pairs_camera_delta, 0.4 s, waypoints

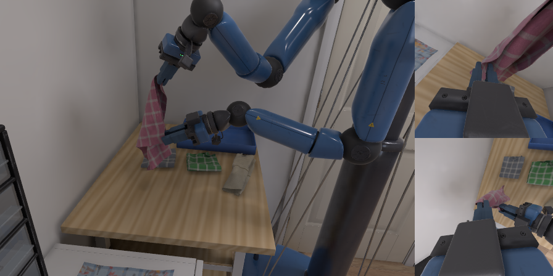R -125 -164 758, -55 56 62, 81 20 55, 2. L -120 -1 812, -95 30 12, -11 -66 75, 14. Base. Camera 583, 6 -90 -44

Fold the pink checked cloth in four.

R: position x=+0 y=+0 z=+0 grip=+2 | L: position x=+0 y=+0 z=+1 rotation rx=+0.0 ry=+0.0 rz=+0.0 grip=-4 | base forward=+0 left=+0 turn_left=+0.0
